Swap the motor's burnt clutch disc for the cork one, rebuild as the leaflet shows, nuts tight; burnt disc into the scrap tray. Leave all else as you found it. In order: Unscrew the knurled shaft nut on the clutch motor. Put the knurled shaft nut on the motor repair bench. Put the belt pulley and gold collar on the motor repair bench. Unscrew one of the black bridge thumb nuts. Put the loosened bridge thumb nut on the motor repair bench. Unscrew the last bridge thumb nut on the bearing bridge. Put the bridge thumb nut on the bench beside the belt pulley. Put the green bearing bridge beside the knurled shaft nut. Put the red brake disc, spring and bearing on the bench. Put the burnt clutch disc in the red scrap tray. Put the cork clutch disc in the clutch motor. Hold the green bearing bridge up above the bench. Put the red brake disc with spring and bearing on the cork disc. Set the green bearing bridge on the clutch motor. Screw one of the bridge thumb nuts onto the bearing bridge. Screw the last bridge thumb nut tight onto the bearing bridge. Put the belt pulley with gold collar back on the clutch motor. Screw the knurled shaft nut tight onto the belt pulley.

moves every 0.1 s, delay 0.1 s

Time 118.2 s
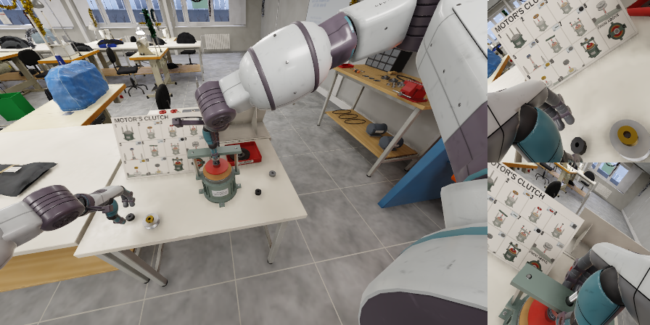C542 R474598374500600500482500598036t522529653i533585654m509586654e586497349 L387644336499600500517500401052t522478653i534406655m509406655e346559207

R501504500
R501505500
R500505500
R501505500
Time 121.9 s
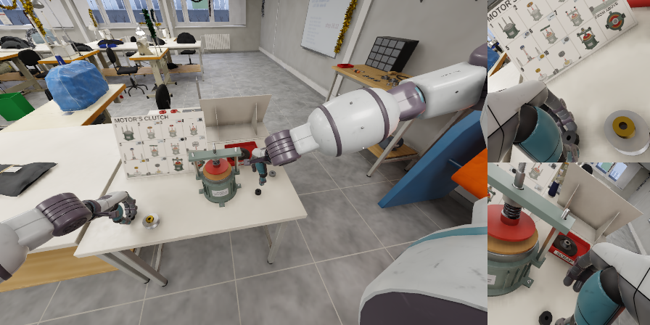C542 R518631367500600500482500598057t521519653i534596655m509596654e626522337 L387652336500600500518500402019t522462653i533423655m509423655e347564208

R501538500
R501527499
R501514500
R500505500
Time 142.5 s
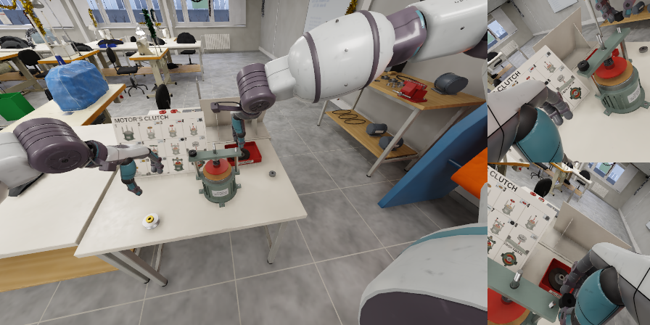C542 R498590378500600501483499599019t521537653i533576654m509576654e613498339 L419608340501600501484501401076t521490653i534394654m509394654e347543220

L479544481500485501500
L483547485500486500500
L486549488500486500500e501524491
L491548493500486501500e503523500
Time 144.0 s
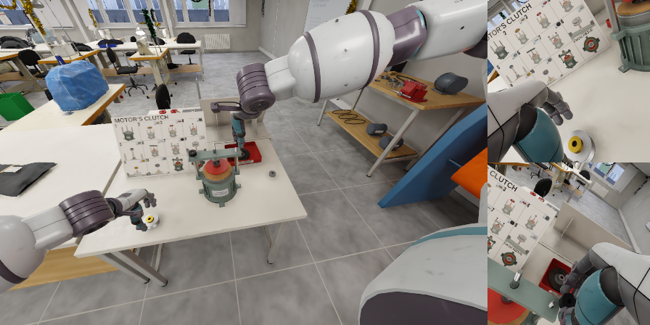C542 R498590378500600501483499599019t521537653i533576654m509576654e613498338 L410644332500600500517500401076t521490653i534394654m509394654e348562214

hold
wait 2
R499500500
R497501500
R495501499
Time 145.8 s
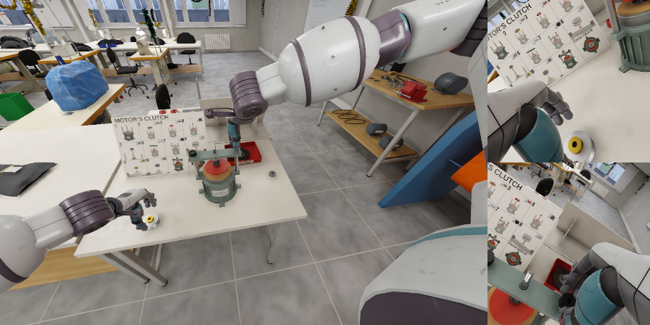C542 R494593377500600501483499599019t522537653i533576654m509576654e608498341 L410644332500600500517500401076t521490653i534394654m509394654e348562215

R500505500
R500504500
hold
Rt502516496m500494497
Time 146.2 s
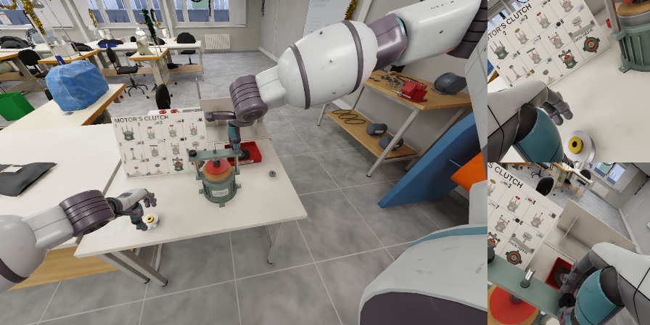C542 R494595378500600501483499599019t522537653i533576654m509576654e607499342 L410644332500600500517500401076t521490653i534394654m509394654e348562215

Rt502515496
Rt502517495m500493497 L500500500
Rt501509498i499495499m500496499 L500503500t500495500i500504500m500503500
R500499501t500500501i500499500m500500501 L500509499t500492500i500507500m500507500
R500499502499500500500t500499500i500501500 L500515498t500489500i500510500m500510500e501504501
R500499501m500501500 L500517499499499500500t500489500i500511500m500511500
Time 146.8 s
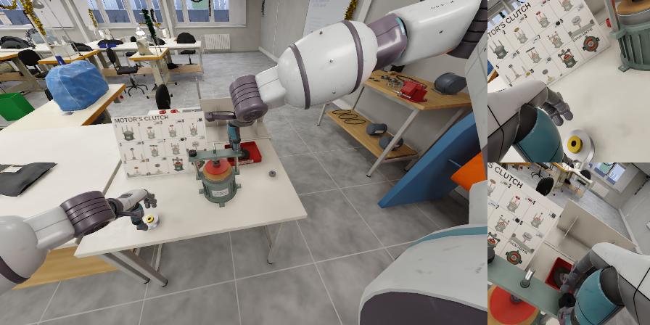C542 R494595378500600501483499599020t521536653i533577655m509577655e607499342 L410645332500600500517500401069t521486653i534398654m509397654e348563215

Rt500500499i500501499 L500515500t500490500i500511500m500511500
Rt500500499i500501499m500502499 L500511500t500491500i500511500m500511500
Rt500496500i500505500m500506500 L500507500t500499500i499501500m500501500
Rt500491500i500512500m500512499 Lt501489498i499504499m500503499
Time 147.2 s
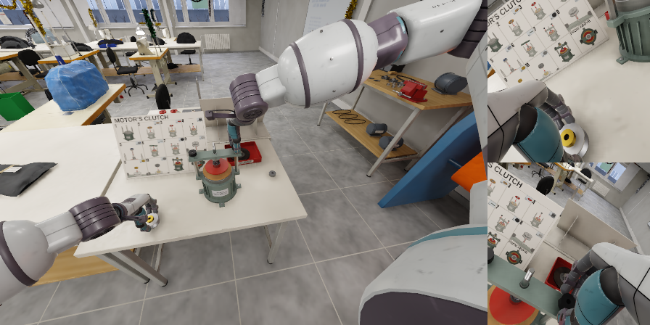C542 R494595378500600500483500599024t521534653i533578654m509578654e607499341 L410651332500600500518500402050t521479654i534409655m509408655e348565215

Rt500490500i500512500m500511500 Lt501479496i498508498m499507497
Rt500495500i500507500 Lt501477495i499511498m499510497
Lt501476495i499513498m500512497
Rt500501500 Lm500512497
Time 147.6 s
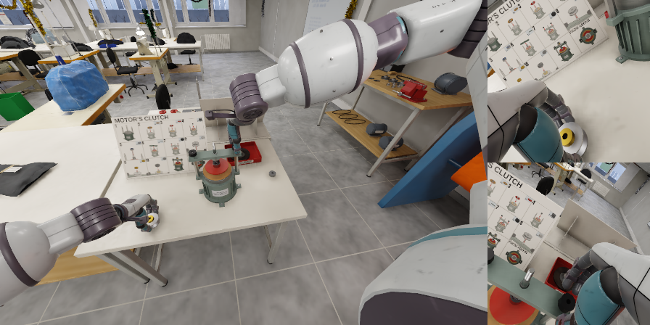C542 R494595378500600500483500599045t521525653i533590654m509590654e607499342 L410652332500600500518500402049t522477653i534408655m509407654e348565216

hold
hold
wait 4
R490501512 L500490500
R481501523 L500478500
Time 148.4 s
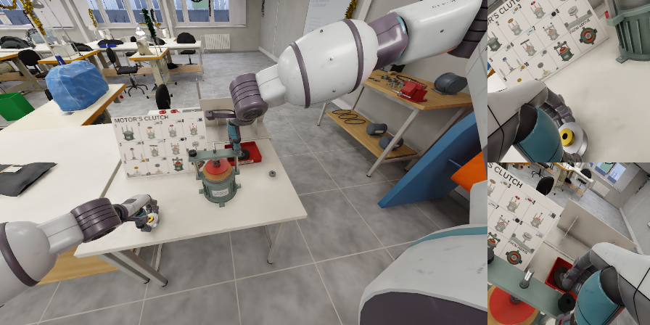C542 R494595378500600500483500599044t521526653i533590654m509590654e606498342 L410652332500600500518500402049t521477653i534408655m509407654e348565215

R483501526e481500509 L499469501e496483498
R493501524t501508500e492503505 L499465501e496481498
R507501521t498511499e505505500 L501458505500500500500e496479500
R518500514t496511499 L503451510e497477504
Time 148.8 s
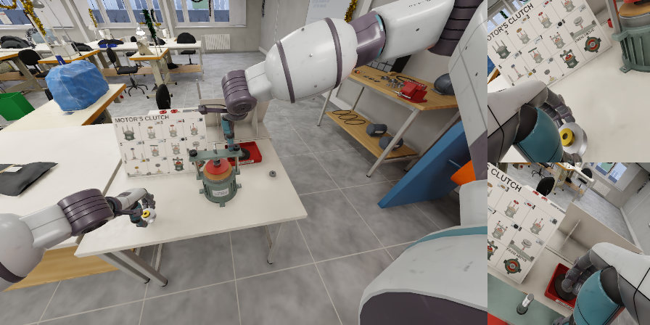C542 R489595388500600499483501599048t525522654i533590654m509590654e602499345 L410639332500600500518500402049t521477653i534408655m509407654e348558215

R525501502t494506499 L503447514e499476510
R525501491t493501500 L503446516e500475513
R518501482t494496501 L502447518e501476515
R507501478t496493501 L501447520e501477514
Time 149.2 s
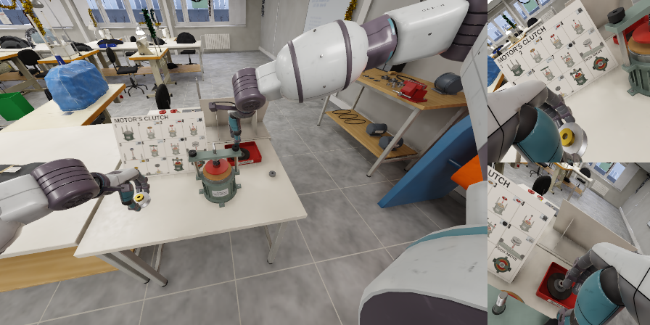C542 R497595388500600500483500599035t520535652i533590654m509590654e610501341 L411617338500600500518500402049t521477653i534408655m509407654e346547219

R493501482t499493501 L500449521e503477517
R484501490t501494501 L500450522e504477518
R478501499t505495501 L501451523e506477520
R477500508t508499501 L501452523500501500500e506478518
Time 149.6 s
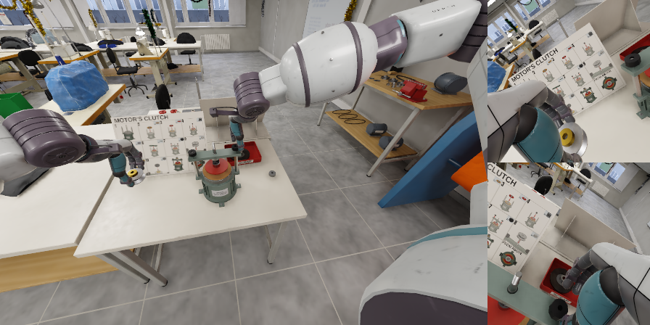C542 R494595382500600500483500599047t513523653i533590654m509590654e606499343 L411595347500600500518500402049t521477653i534408655m509407654e348538227

R482500516500500500500t511506500 L501460520e506481516
R491501521t510514499 L500471516e504486511
R505500521t504518498 L500484510t503476495
R517501515t499515498 L501494504
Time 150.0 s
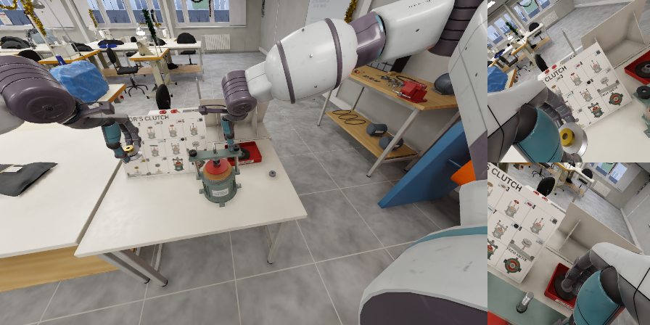C542 R489595388501600499483501599049t526521654i533590654m509590654e601499345 L412579355500600500517500401049t521477653i534408655m509407654e351531233

R524500503t496510499
R524500491t494503500 L502498499501500500500
R518500482t493498501 L500499499
R507501478t494492502
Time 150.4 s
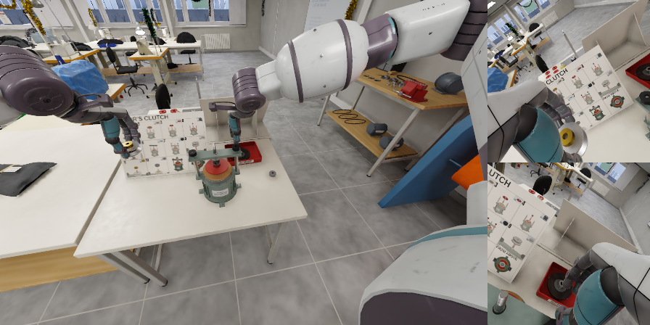C542 R497595388500600500483500599032t524538651i533590654m509590654e610500341 L412579355500600500517500401049t521477653i534408655m509407654e350531232

R494502482t497489502
R484502489t500488502
R478501498t504490501
R476501506t509495501
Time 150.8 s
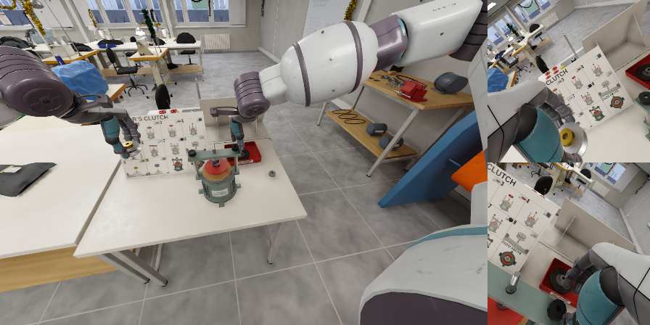C542 R494595382500600500483500598046t512524653i533590654m509590654e605499342 L412579355500600500517500401049t521477653i534408655m509407654e350532232

R481500515t513503501
R490500521t513511500
R504501521t506516499
R517501515t501515499
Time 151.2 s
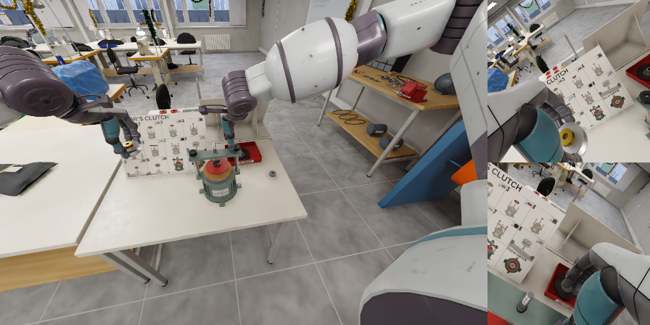C542 R489595388500600499483501599051t527519654i533590654m509590654e601498345 L412579355500600501517500401049t521477653i534408655m509407654e351531232

R524500503t497511499e524510493
R525500491t494505500
R518501482t492498500
R508503478t492492501
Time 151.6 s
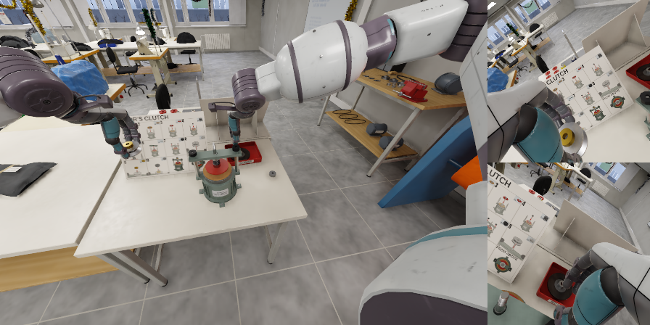C542 R497595388500600500483500599031t526539651i533590654m509590654e610501341 L412579355500600500517500401049t521477653i534408655m509407654e351532232

R494502481t495487502
R484501488t498486502
R477501498t503488502
R476501507t508494502
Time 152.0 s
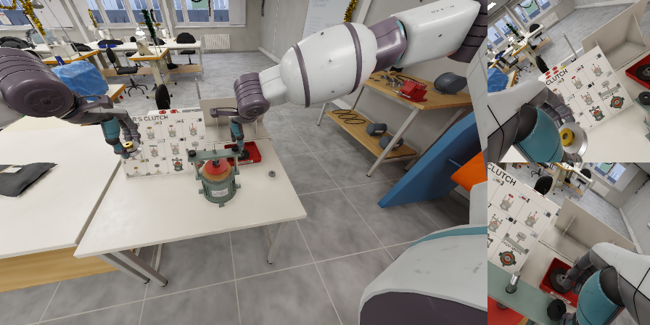C542 R494596382500600500483500598046t512524653i533590654m509590654e605499343 L412579355500600500517500401049t521477653i534408655m509407654e350532232

R482500515t511502501
R491500521t511511500
R505501521t506516499
R517501515t500516499
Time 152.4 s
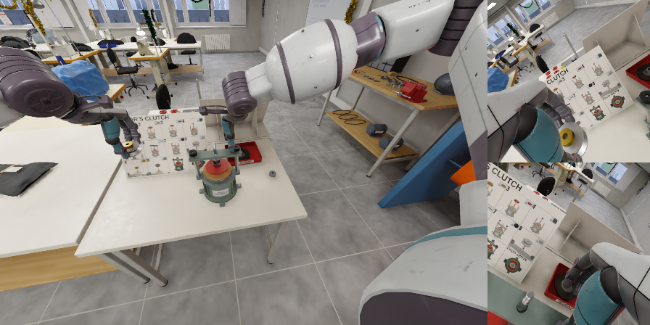C542 R489596388500600499483501599053t526517654i533590654m509590654e601498345 L412579355500600501517500401049t521477653i534408655m509407654e351532233

R524500503t496512499
R525500491t492506499
R518501482t491499500
R508502478t493493501e511506496
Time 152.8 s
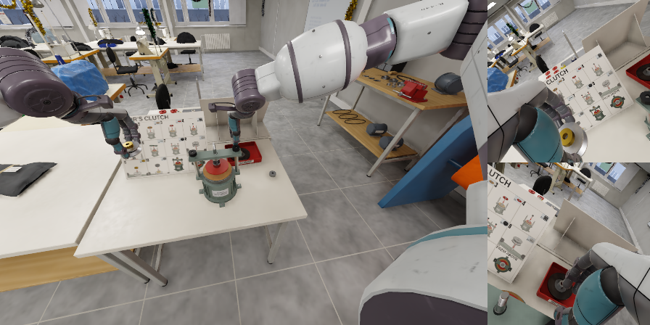C542 R497596388500600500483500599031t525538651i533590654m509590654e609500341 L412579355500600500517500401049t521477653i534408655m509407654e351532232

R495502482t496489502
R484502489t499487502
R477501498t503489502
R475501506t509493502
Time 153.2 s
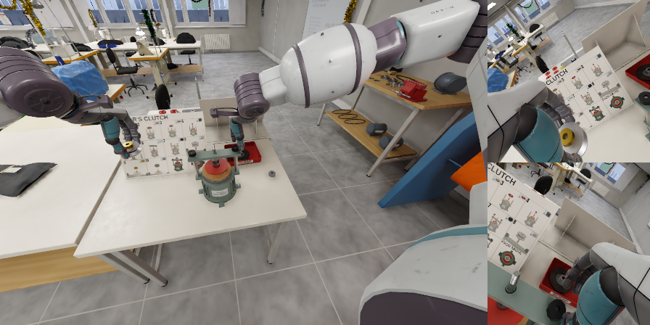C542 R494596382500600500483500598045t511525652i533590654m509590654e605500343 L412579355500600500517500401049t521477653i534408655m509407654e350532232

R481500514t513502501
R491500521t513511500
R505501521t507516499
R515500516t501516499 Li498513497
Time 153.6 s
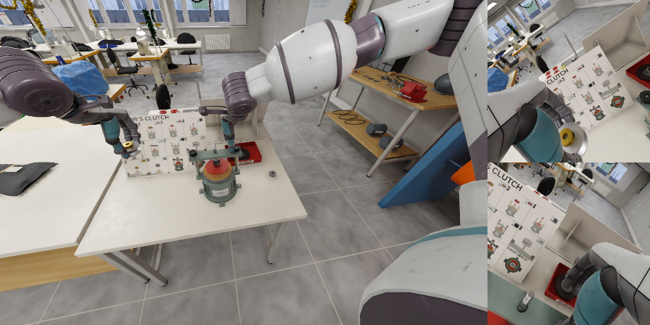C542 R489596388500600499483501599052t526517654i533590654m509590654e601499345 L412579355500600501517500401049t521477653i534408655m509407654e351532233

R514492510t497512499
R508485504t493506499
R503487488t495499500
R503494473t496496500
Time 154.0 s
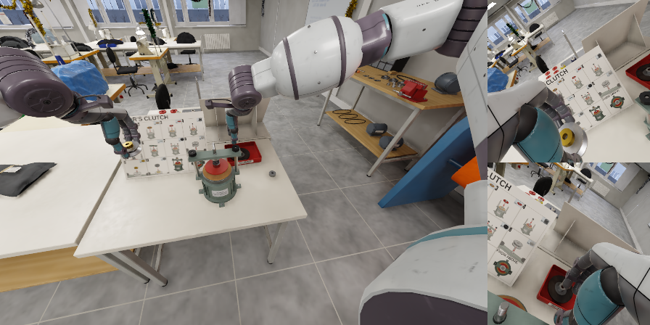C542 R492593391500600500483500599039t525531653i533590654m509590654e604498343 L412579355500600500517500401049t521477653i534408654m509408654e350532232

R504499467t498495500e511500495
R505500470t499497500e510501496
R504501482e505501498
hold
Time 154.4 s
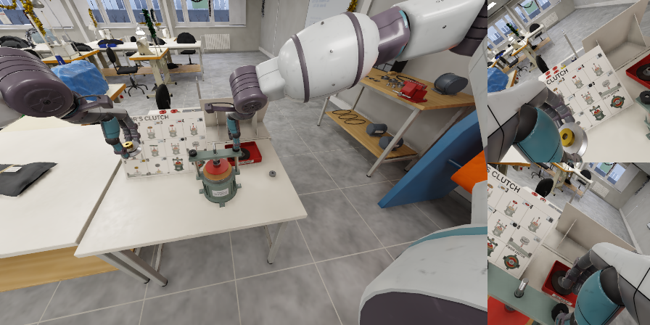C542 R494591379500600500483500599043t522527653i533590654m509590654e608498341 L412579355500600500517500401049t521477653i534408654m509408654e351532232

hold
hold
hold
hold
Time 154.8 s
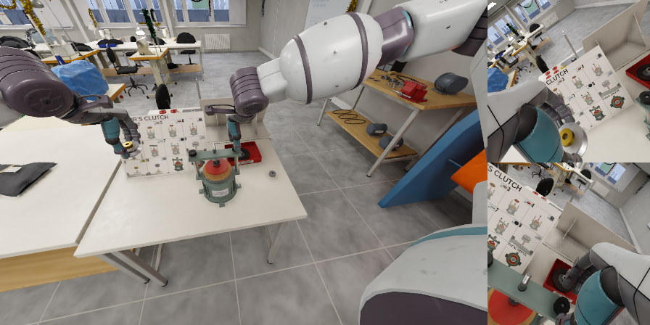C542 R495592378500600500483500599043t522527653i533590654m509590654e609498341 L412579355500600500517500401049t521477653i534408654m509408654e351532232

hold
L501499499
hold
hold
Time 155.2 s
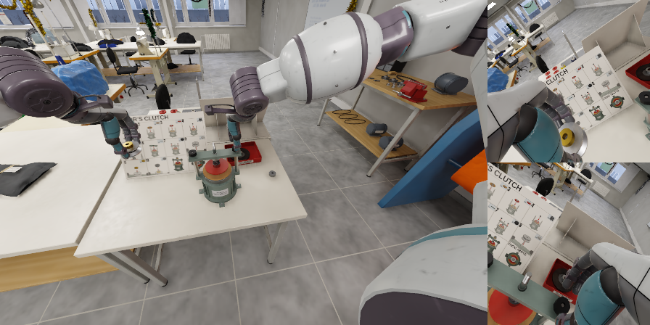C542 R495592378500600500483500599043t522527653i533590654m509590654e608498341 L412579355500600500517500401049t521477653i534408654m509408654e351532232

hold
L500500500
R500499499500497500500
R500499499500481500500
R500500500500464500500
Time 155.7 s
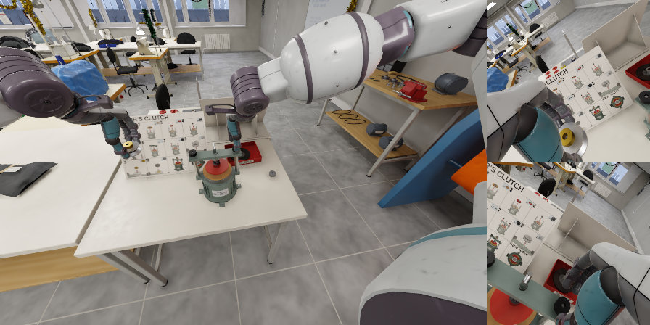C542 R495591377501600500472501596043t522527653i533590654m509590654e612499339 L412579355500600500517500401049t521477653i534408654m509408654e351532232

R501500501501460501500e531508485
R502499501501464502500
R500499500500467501500
R499500500499469501500
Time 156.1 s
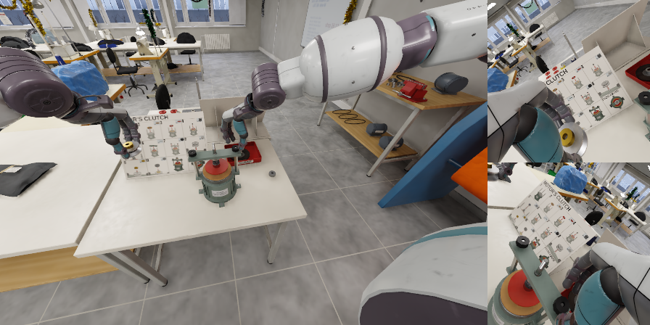C542 R494592377501600500426500568043t522527653i533590654m509590654e620501335 L412579355500600501517500401049t521477653i534408654m509408654e350532232

R499499501500471501500e508509498
R500499502500472501500e508517501
R501500501500474501500e507526504
R500500500499483501500
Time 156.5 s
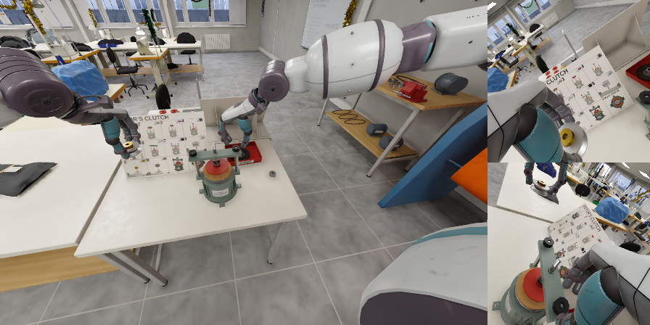C542 R494591378501600501405500532043t522527653i533590654m509590654e623507335 L412579355500600500517500401049t521477653i534408654m509408654e351532232

R500500500499493501500
hold
hold
R500499500
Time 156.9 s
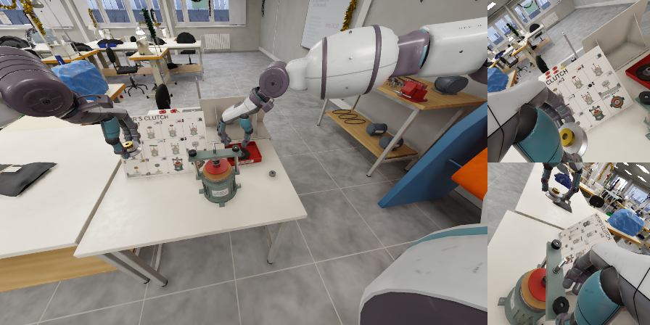C542 R494591377500600500404500526043t522527653i533590654m509590654e624509335 L412579355500600500517500401049t521477653i534408654m509408654e351532232

hold
R500503500t500502500i500498500m500497500
R500510498t500506500i500494500m500494500
R500514498t500509500i500491500m500491500
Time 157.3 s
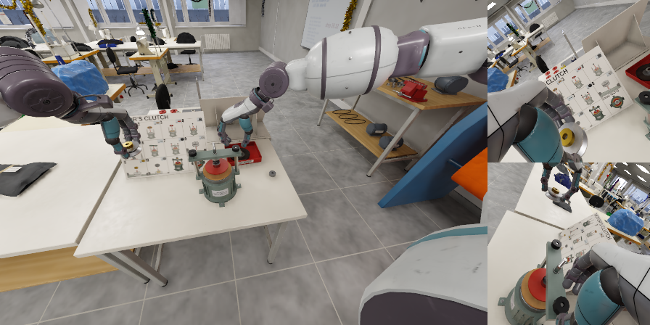C542 R494593377500600500404500526039t522529653i533588654m509588654e624509336 L412579355500600500517500401049t521477653i534408654m509408654e351532232

R500512499t500510500i500489500m500490500
R500507499t500509500i500490500m500490500
Rt500497500i500496500m500495500
R500501500t500499500i500501500m499500500
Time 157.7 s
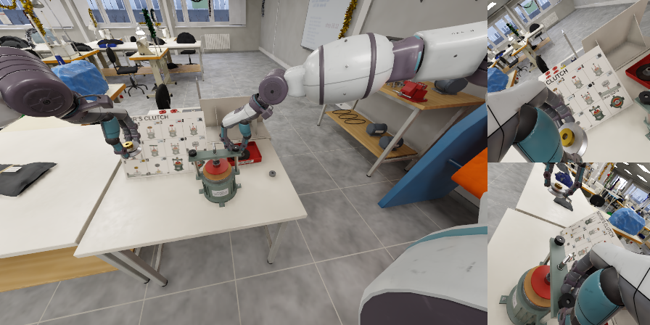C542 R494596377500600500404500527022t522535653i534577655m509578655e623510336 L412579355500600500517500401049t521477653i534408654m509408654e351532232

Rt501511497i499496498m499495497
Rt502524493i498489496m499489495
Rt502524493
Ri499489497m500490496
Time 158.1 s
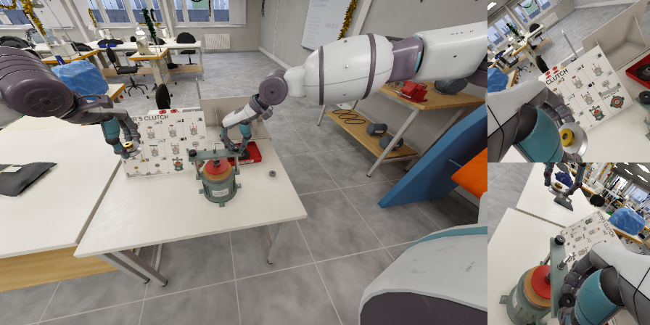C542 R494596377500600500404500526019t522537653i533577654m509577654e623510336 L412579355500600500517500401049t521477653i534408654m509408654e351532232

Rm500490496
hold
Rt502523492i498489496m499489496
R500500500500505500500t502527491i497487496m499488495
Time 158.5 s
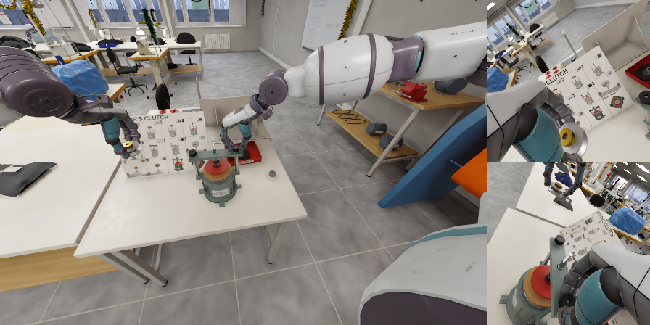C542 R494596377500600500404500527018t522537653i534576654m509576654e623510336 L412579355500600500517500401049t521477653i534408654m509408654e351532232

R500500499500515499500t503530489i497486495m499486494e500493498
R500500499500523499500t502525492i498488496m500489496e499495499
R500500499500527500500t503522493i498489496m500490496
R500500500500530500500t504526491i498488496m500488495e496498502
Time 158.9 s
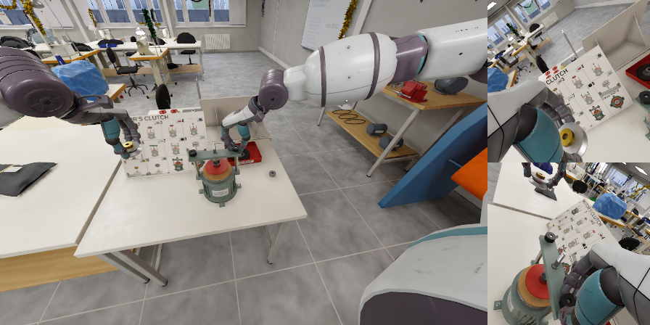C542 R494597377500600500415500553018t519538653i534575654m509576654e623508336 L412579355500600501517500401049t521477653i534408654m509408654e351532232

R500501500500532500500t506530489i497486495m499486494
R500500500500534500500t507531488i497485495m499485493
R500500500500536499500
R500501500500537499500e472489514
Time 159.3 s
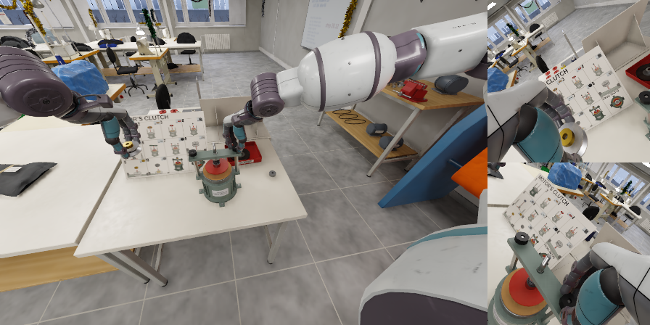C542 R494596377499600499451500587017t518538652i534575654m509577654e618506338 L412579355500600500517500401049t521477653i534408654m509408654e351531232

R500501500500537499500
R501501500500537499500
R501501500500534498500t512531489m499483493
R501501500499525498500e472492511
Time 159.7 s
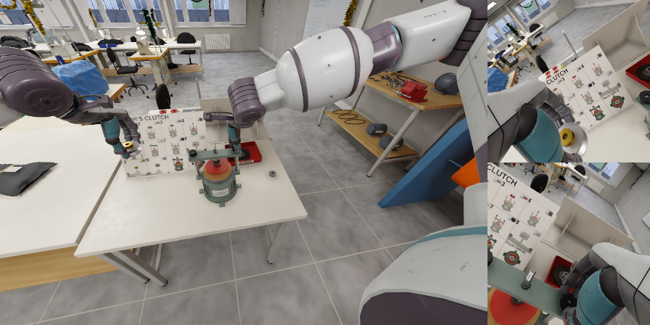C542 R494596377499600500495500600016t514539652i534574654m509578654e608502343 L412579355500600500517500401049t521477653i534408654m509408654e351532232

R501500500500495500500t516531489
hold
Rt518532488i497488495
hold
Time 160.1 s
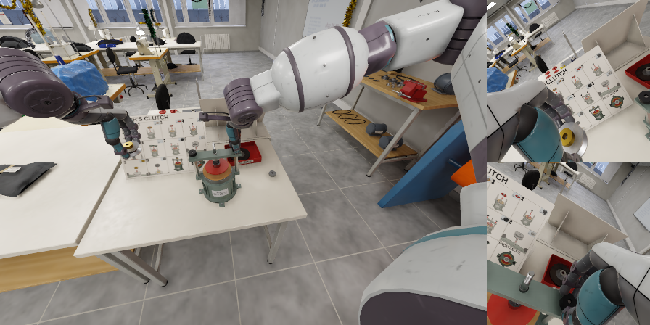C542 R493596377499600501495499600017t516539652i534574654m509577654e604502344 L412579355500600501517501401049t521477653i534408654m509408654e350532232

hold
R501499500t512524492i497489496m499487495
Rt504508498i499496499m500495498
Rt500499500i500501500m501500500
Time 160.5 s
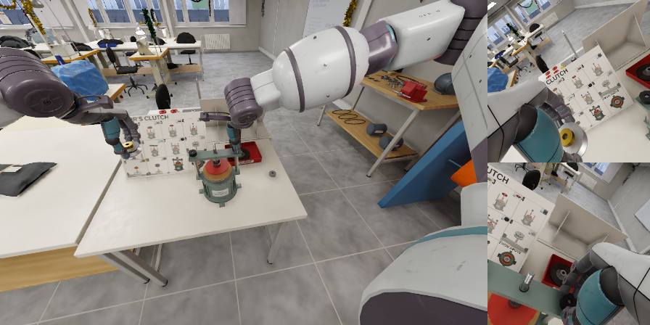C542 R494596377499600501495499600018t516538652i534574654m509578654e605502344 L412579355500600500517500401049t521477653i534408654m509408654e351532232

Rm500501500
Rt501500500i500501500
R500498500t501500500i500501500m499501500
R500489500t501498500i500502500m500503500
